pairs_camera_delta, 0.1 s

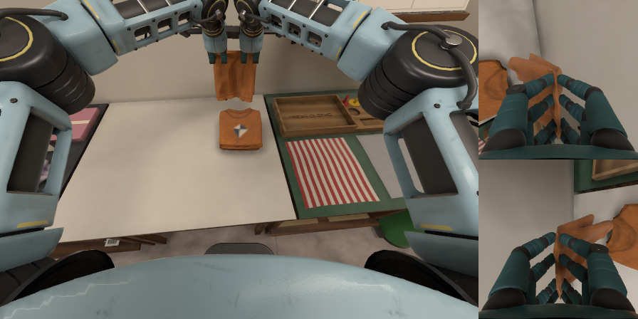R 32 -355 531, 0 -16 99, 1 99 16, 1, tips 20 -9 132, 19 8 130, -19 7 129, -19 -9 132. L -66 -355 530, -1 -16 99, 0 -99 -16, 0, tips 18 5 130, 19 -12 130, -19 -11 130, -19 6 130. Base. Head 0 57. Camera 513, 0 -54 -84

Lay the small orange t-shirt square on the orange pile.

R: position x=+7 y=-8 z=+18 rotation rx=+1.9 ry=+0.0 rz=+0.0 grip=-1 thumb thumb_x=-1 thumb_y=+34 thumb_z=-24 index index_x=+0 index_y=-42 index_z=-36 middle middle_x=+0 middle_y=-40 middle_z=-34 ring ring_x=+0 ring_y=+45 ring_z=-39 | L: position x=+6 y=-8 z=+18 rotation rx=+1.8 ry=-0.1 rz=+0.0 grip=-1 thumb thumb_x=+1 thumb_y=-30 thumb_z=-22 index index_x=+0 index_y=+44 index_z=-36 middle middle_x=+0 middle_y=+42 middle_z=-35 ring ring_x=+0 ring_y=-40 ring_z=-36 | base forward=+0 left=+0 turn_left=+0.0
